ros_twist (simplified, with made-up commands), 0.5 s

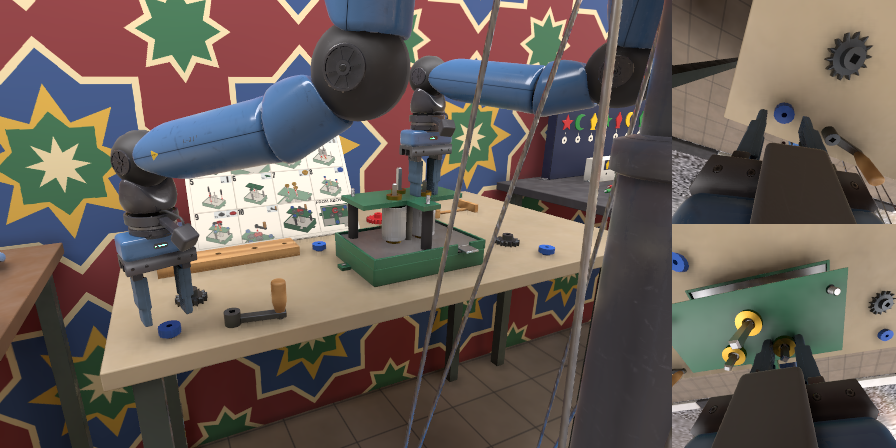R 411 -78 154, 1 0 -100, 0 -100 0, 31. L 307 443 45, 0 0 -100, 26 -97 0, 47. Base. Camera -300 420 337, 88 -37 -29, -39 -92 -2

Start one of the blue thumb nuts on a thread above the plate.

right_twist: {linear: {x: 0.000, y: 0.000, z: 0.000}, angular: {x: 0.00, y: 0.00, z: 0.00}}
right_gripper: {position: 0.042}
left_twist: {linear: {x: 0.001, y: -0.002, z: -0.055}, angular: {x: 0.00, y: 0.00, z: 0.00}}
left_gripper: {position: 0.047}
cmd_vel: {linear: {x: 0.000, y: 0.000}, angular: {z: 0.000}}
